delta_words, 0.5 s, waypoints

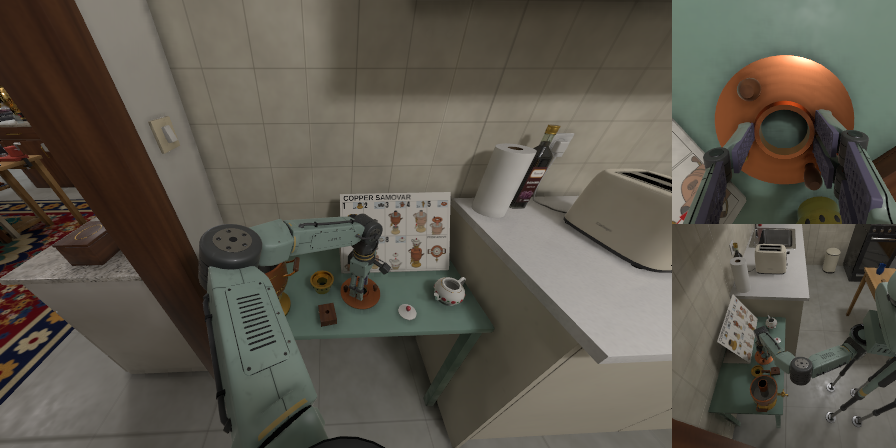R 85 613 509, 0 100 0, -51 0 -86, 57. Base. Camera 648, 0 57 82, 100 0 0

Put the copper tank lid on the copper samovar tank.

R left 31 up 143 near 6 cw 22 close 16 B500500500
